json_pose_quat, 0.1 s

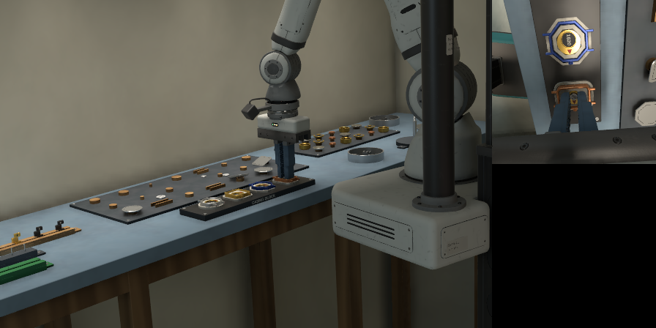R 341 172 27, 1 0 -100, 98 19 1, 9. Camera -1034 1130 454, 82 -52 -23, -54 -84 -6
{"arm": {"position": [0.341, 0.172, 0.027], "rotation": [0.003, 0.638, 0.770, 0.002], "gripper": 0.009}}

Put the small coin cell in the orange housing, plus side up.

{"arm": {"gripper": 0.014}}
